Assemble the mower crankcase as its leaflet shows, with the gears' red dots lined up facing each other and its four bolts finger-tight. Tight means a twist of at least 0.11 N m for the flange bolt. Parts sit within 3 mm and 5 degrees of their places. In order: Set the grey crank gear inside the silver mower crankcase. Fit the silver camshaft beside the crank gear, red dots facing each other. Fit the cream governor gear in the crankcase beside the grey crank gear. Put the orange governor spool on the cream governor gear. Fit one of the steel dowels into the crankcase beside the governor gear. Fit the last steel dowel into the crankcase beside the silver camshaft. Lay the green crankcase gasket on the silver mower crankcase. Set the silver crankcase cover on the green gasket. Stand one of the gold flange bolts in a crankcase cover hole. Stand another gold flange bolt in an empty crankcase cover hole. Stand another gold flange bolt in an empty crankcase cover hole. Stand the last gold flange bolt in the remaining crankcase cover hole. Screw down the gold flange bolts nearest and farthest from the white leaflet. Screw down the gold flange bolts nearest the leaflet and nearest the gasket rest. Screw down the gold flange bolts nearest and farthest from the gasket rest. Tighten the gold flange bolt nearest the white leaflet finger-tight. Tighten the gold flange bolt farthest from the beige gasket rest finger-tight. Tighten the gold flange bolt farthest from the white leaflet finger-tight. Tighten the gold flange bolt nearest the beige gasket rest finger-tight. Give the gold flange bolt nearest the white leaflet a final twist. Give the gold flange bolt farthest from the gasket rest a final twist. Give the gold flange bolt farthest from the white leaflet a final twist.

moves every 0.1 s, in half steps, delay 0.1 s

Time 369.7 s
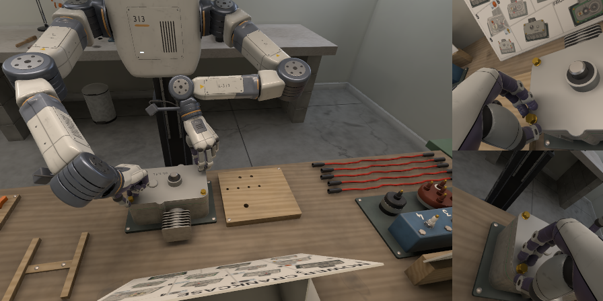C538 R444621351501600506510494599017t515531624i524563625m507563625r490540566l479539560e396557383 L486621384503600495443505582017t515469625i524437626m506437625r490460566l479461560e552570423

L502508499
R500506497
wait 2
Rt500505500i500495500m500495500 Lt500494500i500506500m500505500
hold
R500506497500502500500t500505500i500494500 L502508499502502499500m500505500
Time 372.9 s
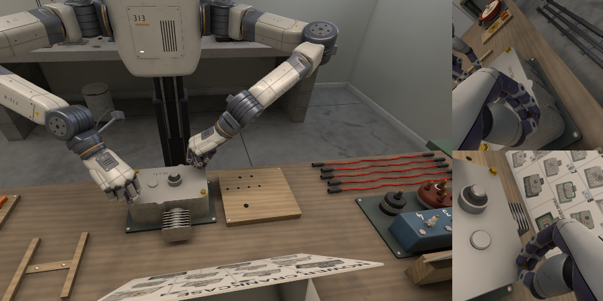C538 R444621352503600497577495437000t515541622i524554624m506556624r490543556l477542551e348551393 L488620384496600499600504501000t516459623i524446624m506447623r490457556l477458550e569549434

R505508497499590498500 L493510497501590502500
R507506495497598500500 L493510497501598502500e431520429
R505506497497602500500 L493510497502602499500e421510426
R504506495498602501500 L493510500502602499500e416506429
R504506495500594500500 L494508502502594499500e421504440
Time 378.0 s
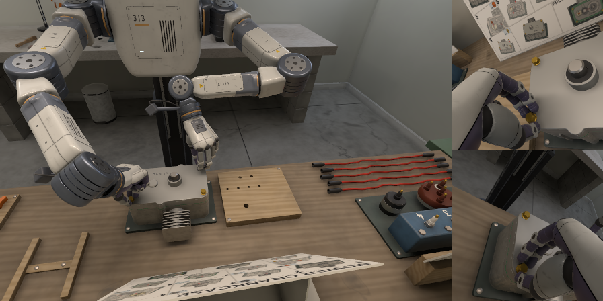C538 R444621350501600505511495599009t515535625i524559625m506559625r490540566l478539559e396557383 L486621384503600495444505583009t515465625i524442625m507441625r490460566l479461560e552566422

R499508498500504500500t501510497i499496498m500496498r500500497l501500497 L500508497500504500500t501490497i499504499m499504499r500500497l501500497
R499506498500506500500i499496499r500500497 L500506497500506500500
R502506499500510500500t500507498r500500497 L502508496500510500500m500503499r500500497l501499497
R500508500500518500500r500500497l501501498 L502508496500518500500i499502499r500500497l501500498
R500508500500530500500m500499500r500500497l501501498e466500500 L502508496500530500500m501502499r500500497l500500498e526482513
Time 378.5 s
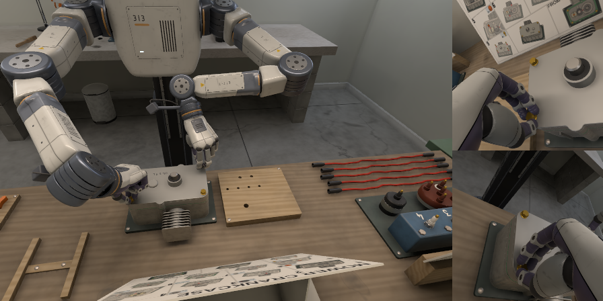C538 R444620350501600505517495598002t516539623i523556624m506556624r490540563l479539556e393557383 L486620384503600495450505586001t514460623i523445625m505444624r490460563l479461556e554565423

R500508500502556499500r500500497l500500498e432502501 L504508495500556500500r500500497l500500498e547466533
R501508502502582499500r500500497l500500498e400506507 L504508495500582500500r500500497l500500498e567458553
R500508503502598499500l500500498e377508516 L505508497502598499500l501499498e575454569
R500508503502600499500r499501498l500501498e378504525 L505508497502600499500r500499498l501499498e565452564
R501508502502602499500l500501498e384498530 L507510495501602502500l500499498e550448558
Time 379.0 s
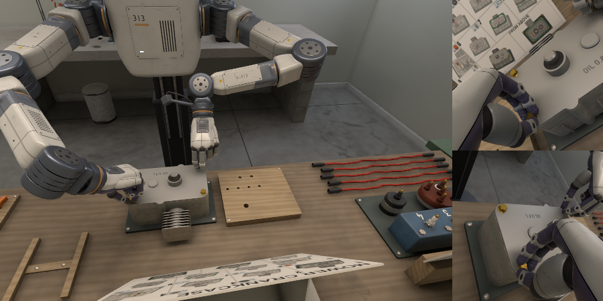C538 R444621350503600503564495577001t515539623i523556624m506555624r491540559l478540553e376557384 L486621385501600495499505600000t516460623i523445624m506445623r491460559l479460554e565557432

R502508503502598499500r499501498e400492531 L505508494501598502500e531442537
R504506502500584497500r500501499l500501499e422486528 L503508493500586503500r499499499l500499499e515442514
R503508500500568497500r500501499 L500508493500568503500
R503508498502560499500r500502499e466472511 L498508494501560502500r499499499l500499499
R504508499500554500500e477458506 L498508494501556502500r500499499e475436468
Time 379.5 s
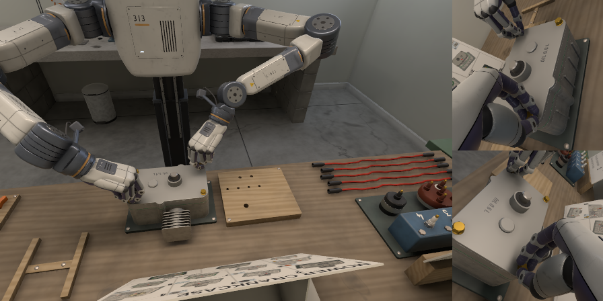C538 R443621351505600500600495506001t516540623i523556624m506555624r490542557l477542551e352552391 L487621385497600497572505569000t517459623i523446624m506446623r490459557l478459551e572538438

R504508499500548500500e487454502 L500508493500550500500r500498499e481468477
R502508499499546498500e496460498 L500508493500544500500e498514494
R502508499502544499500e497458500 L500508493500544500500e503550500
R502508499502544499500 L498508494501544502500
R504508499500546500500e507480495 L498508494501548502500e498562497
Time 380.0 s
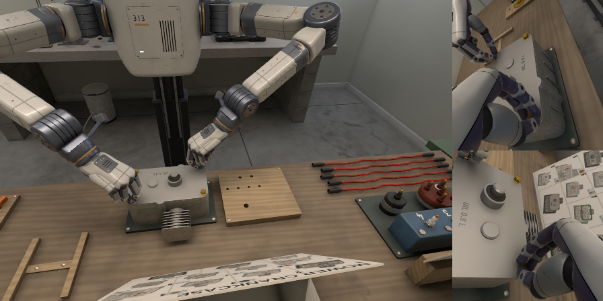C538 R443621351505600498593495465000t516541622i523556624m506556624r490543556l477542551e350541391 L487620384496600498594504534000t517460623i523445624m506445624r490457556l477458551e571540436

R504508499500552500500e485550510 L498510494501554502500e498542494
R503508498500556500500e481588515 L497510495500558500500e481542477
R500508497500566500500e494588512 L495508496500566500500e468532464
R502508496500580500500e520566501 L497508495500580500500e457528449
R504508495498594501500e542554487 L499508496501594502500e441522436
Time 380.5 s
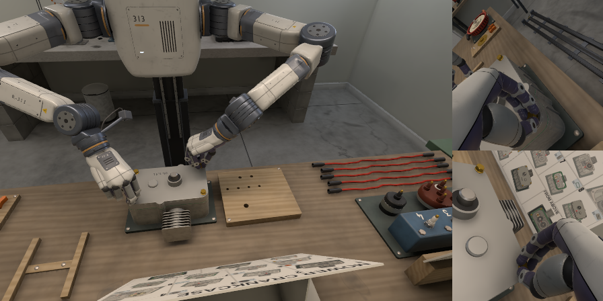C538 R444621352503600496565495424000t516541622i523556624m506556624r490543556l477542551e349555393 L487620384495600500599505484000t516460623i523445624m506446623r490457556l477458551e565549430

R504508495498600501500e566546478 L498508497503602500500e429518430
R504506495498602501500e582540474 L495510496502602499500e422510430
R503506493500602500500 L493510497502600499500e417506434
R501506494500584503500 L496508498502584499500e430502449
R500506497500548503500 L497506500502548499500
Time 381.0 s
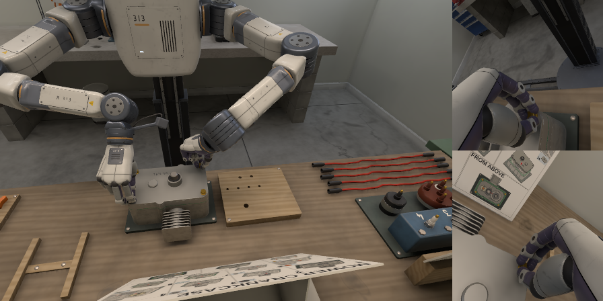C538 R445621352500600495486495401000t516541622i523556624m506556624r490543556l477542551e367564388 L487621383497600504553505415000t516460623i523444624m506446623r490457556l477458551e548551414

hold
R498506497 L500508503
R498506497501500502500
hold
R498504497t500500501i500501500m500501500r500499502l501499501 L500504500t500499499i500500501m500498500r500501502l501501502
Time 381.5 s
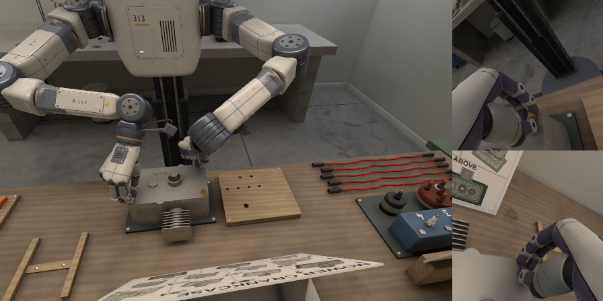C538 R445621352499600494473494404000t516541622i523556625m506556624r490543556l477542551e369565387 L487621383498600504542505409000t516459623i523444624m506446623r490457556l477458551e546551413

R498500494t499494502i500503501m501504501r500498506l501498505 L500502500t499505501i500496501m500494502r500502506l501501504
R498498494t499490502i500506501m501507501r500499507l501499506 L500500500t499509502i500493501m500492502r500501507l502503506
R499498496t499491501r500500507l501500506 L500498500i500494500r500501505l501502506
R502498499500494500500r500499505l501499504 L499498498500496500500r500501505l501501505
R500498500500486500500 L500498497500486500500t500503500
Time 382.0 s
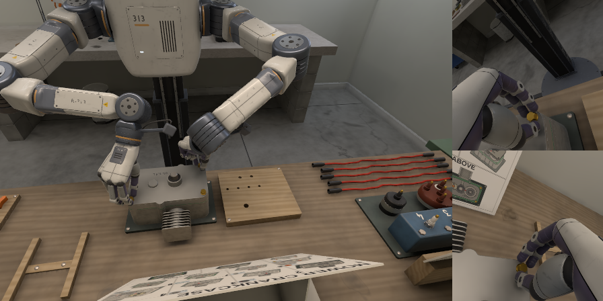C538 R444620351498600495473495404015t515533624i523562626m506562625r490542564l478540558e369565387 L487620383498600505542505409014t515467625i523438625m506438625r490459563l478461557e547551414

R500500500500454500500 L502500499500454500500
R498500501500422500500e427472517 L501500502500422500500e562500547
R496500501500402500500 L502500503500402500500
R496500501500396500500 L502500503500396500500e578490570
R497500500502396499500 L501500502498396501500
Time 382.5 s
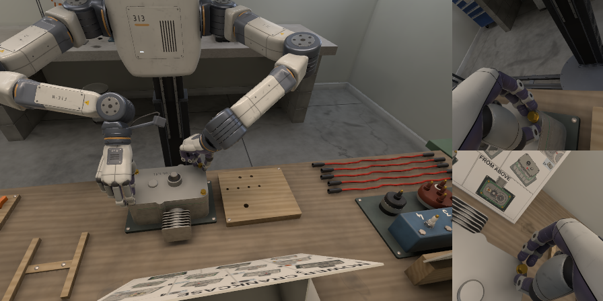C538 R444620351501600495528495404017t515531624i523563626m507563625r490540566l479539559e353559391 L487620383497600503584505445017t515469624i524437625m506438625r490460566l479461559e560550425

R497500500502398499500e456444514 L501498502498400501500e563476566
R498500497500414497500 L501498502500414503500
R498500497499428496500e493448497 L500498500500428503500
R498500497500440497500 L500500500498440501500e518462522
R497500495499444498500 L500500500497444500500
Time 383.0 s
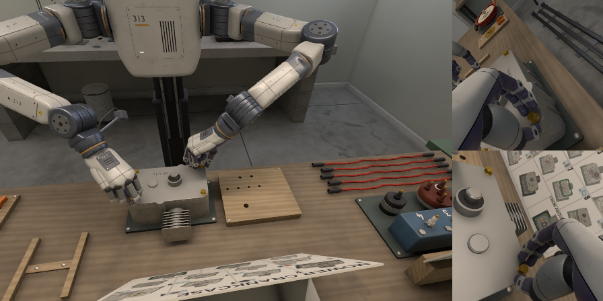C538 R444620352504600497586495450017t515531624i523563626m507563625r490540566l479539559e348547392 L487620384495600500598505518017t515469624i524437625m506438625r490460566l479461560e571544436

R499500496500450500500 L498500501500448500500e503450505
R500500497500454500500 L497500502500454500500e494450495
R502500499500454500500e514526495 L498500501500456500500
R500500500500454497500 L498500501500456500500
R500500500502448499500 L500502503501450502500
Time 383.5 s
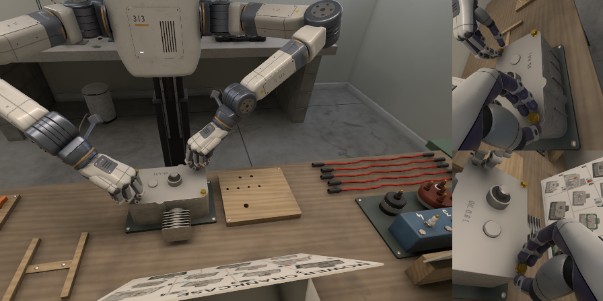C538 R444620351505600499599495490017t515531624i523563626m507563625r490540566l479539559e351551391 L487620384496600497582505556017t515469624i524437625m506438625r490460566l479461560e571536437

R502500499500436500500 L501502502500438500500
R503500498500426500500e557524480 L502500499500426500500
R500500497500416500500 L499498496497414500500
R500500497500406500500 L498498497497402500500e468556461
R500502497500398500500e616500467 L496500498500396500500
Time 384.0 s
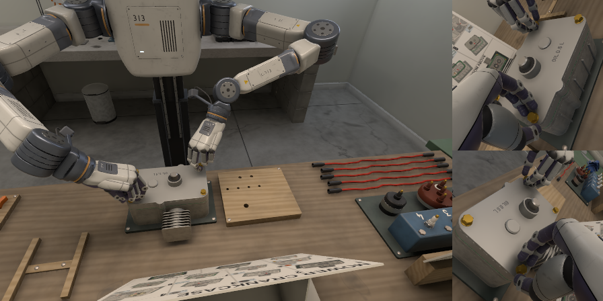C538 R444620351505600503587494550017t515531624i523563626m507563625r490540566l479539559e366558386 L487620384498600496535505594017t515469624i524437625m506438625r490460566l479461560e570552437

R502502496498396501500 L496500498500396500500
R502500496498396501500 L496500498499398498500
R503500498500400503500 L497502500500400497500e412548430
R502500499500430503500 L498502501500428497500
R500502500500466503500 L498504501
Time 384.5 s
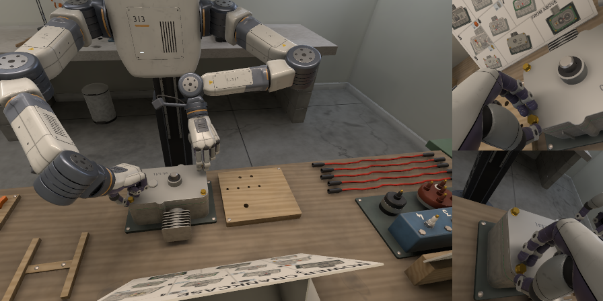C538 R444620350502600506517494598017t515531624i523563626m507563625r490540566l479539559e395556383 L486620384501600495449505586017t515469624i524437625m506438625r490460566l479461560e553563421

R497508500 L500508503
R498508501 L498508501502500499500
R499508498 L500508500
hold
hold
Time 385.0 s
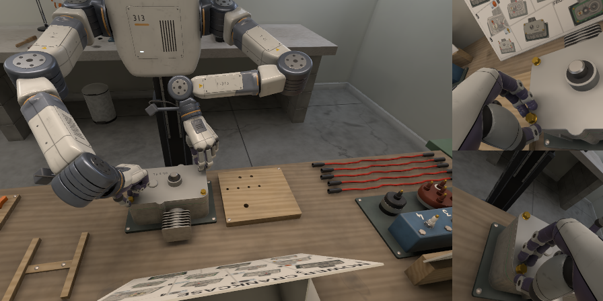C538 R444621351501600506509494599017t515531624i523563626m507563625r490540566l479539559e397557383 L486621384503600495443505582017t515470624i524437625m506438625r490460566l479461560e552564421

hold
R500506497498502501500t500504500i500494500m500495500 Lt500495500i500504500m500505500
L500506497500502500500
Rt500504500m500495500 Lt500495500i500504500m500505500
R498508497499504498500t500502500i500498499m500499500 L499506498502504499500t500498500i500501500m500501500
Rt500506499i500496499m500498499r500500498l500500499 L500506497502504499500t501494498i500503499m500502499r500500499l500500499
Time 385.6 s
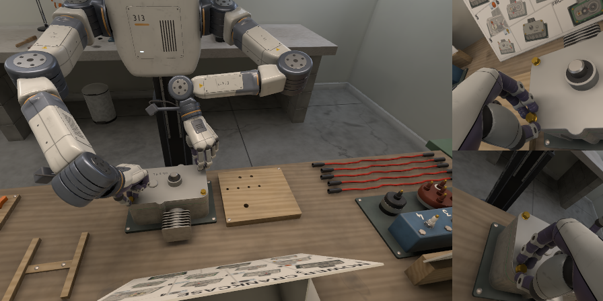C538 R444621351501600506510494599009t515534624i523558626m507558625r490540566l479539559e396557383 L486621384503600495444505583010t515466625i524441625m506442625r490460566l479461560e552564421

R499508498500506500500t500509497i499495498m499496498r500500497l501500497 L500506497500504500500t501491497i499504499m500504498r500500497l501500497
R500506497500506500500 L500506497500506500500
R502508499500510500500m500497499r500500497l501501497 L500506497500510500500r500500497l501499497
R502508499500518500500r500500497l501501498 L502506496500518500500r500500497l501500498
R501508502501530502500i500499500l501501498 L502508496500530500500l500500498
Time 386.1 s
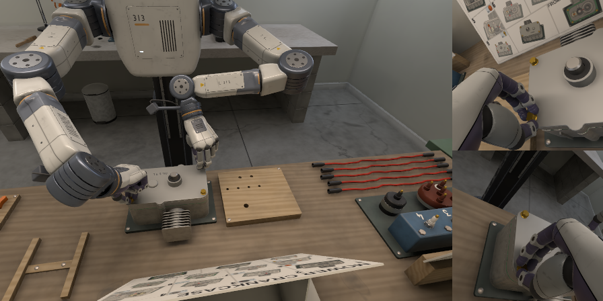C538 R444621350501600505517495598001t515539622i523554624m506555624r490540562l479539556e393557383 L486621385503600496450505586001t515460622i523444624m506445623r491460563l479461556e554563422

R500508500500556500500r500500497l500500498e430504501 L502506496500556500500r499500497l500500498e547470533
R500506500500582500500l500500498e397504506 L503508498500582500500r499500497l500500498
R498506501500598500500r499500497l500500498 L505508497500598500500l501499498
R500508503502600499500r499501498l500501498e378504525 L505508497500602500500r500499497l500499498
R500508503500600497500e384498530 L504508495503602500500
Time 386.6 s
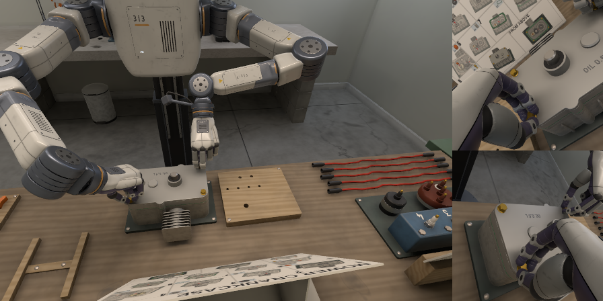C538 R444621351503600503570496571001t515538623i524554624m506554624r490540558l478540553e370558385 L486621385500600495508505600000t516460622i523444625m506446623r490460559l478460553e569553435

R501506502500598497500t501505499r500501499l500501499e397486531 L504508495503598500500l500499499
R501506502500584497500r500501499l500501499 L501508494501584502500r500499499l500499499
R501506502502570499500r500501499e458492513 L501508494500570503500e497438492
R503506500502560499500r500501499e465470512 L499508496500560503500r499498499e479424473
R503506500500554500500i499499500r500501499 L499508496498554501500e471424466
